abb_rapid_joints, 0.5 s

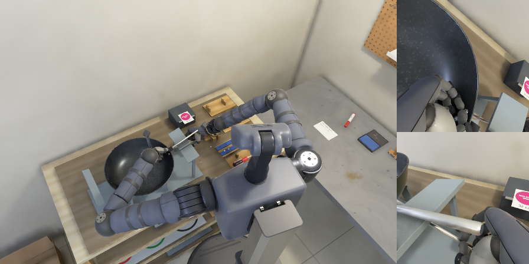R joints 95 12 -136 84 59 1 100, 536 80 101, -32 54 -78, 91 41 -9, 0, tips 18 41 106, 19 55 107, 7 45 63, -11 43 56, -22 42 51. L joints 23 65 -35 126 52 -60 132, 491 208 180, 31 -80 -51, -49 -59 64, 0, tips 18 -39 104, 19 -57 105, 6 -43 71, -10 -40 64, -21 -39 57. Torso joints 728. Base. Camera -417 386 1478, 58 -22 -78, -33 -94 2
T_ROB_R: MoveAbsJ [95.1,11.8,-135.7,84.4,58.8,1.4,100.4], vmax, fine, tool0;
T_ROB_R: g_MoveTo 0.0;
T_ROB_R: Set_thumb [17.9,40.7,105.7];
T_ROB_R: Set_index [18.7,55.5,107.4];
T_ROB_R: Set_middle [6.9,44.9,62.9];
T_ROB_R: Set_ring [-10.5,43.1,56.3];
T_ROB_R: Set_little [-22.1,42.0,51.2];
T_ROB_L: MoveAbsJ [22.8,64.7,-35.2,126.1,51.8,-60.4,132.3], vmax, fine, tool0;
T_ROB_L: g_MoveTo 0.0;
T_ROB_L: Set_thumb [18.2,-39.0,103.9];
T_ROB_L: Set_index [18.9,-56.5,105.3];
T_ROB_L: Set_middle [5.9,-43.3,71.5];
T_ROB_L: Set_ring [-10.0,-40.1,64.1];
T_ROB_L: Set_little [-21.2,-39.3,57.4];
Set_torso [728.3];
Set_base [0.0,0.0,0.0];

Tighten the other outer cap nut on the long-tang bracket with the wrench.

T_ROB_R: MoveAbsJ [94.9,12.3,-136.8,83.9,58.7,2.9,100.3], vmax, fine, tool0;
T_ROB_R: Set_thumb [21.9,64.5,87.7];
T_ROB_R: Set_index [28.0,24.9,75.3];
T_ROB_R: Set_ring [-9.9,42.5,55.8];
T_ROB_R: Set_little [-21.7,42.1,51.2];
T_ROB_L: MoveAbsJ [22.6,65.5,-34.8,126.4,52.4,-60.1,132.2], vmax, fine, tool0;
T_ROB_L: g_MoveTo 3.7;
T_ROB_L: Set_thumb [17.6,-33.2,106.7];
T_ROB_L: Set_index [18.1,-60.5,107.9];
T_ROB_L: Set_middle [5.8,-43.3,74.5];
T_ROB_L: Set_ring [-10.0,-40.1,66.4];
T_ROB_L: Set_little [-21.2,-39.3,59.6];
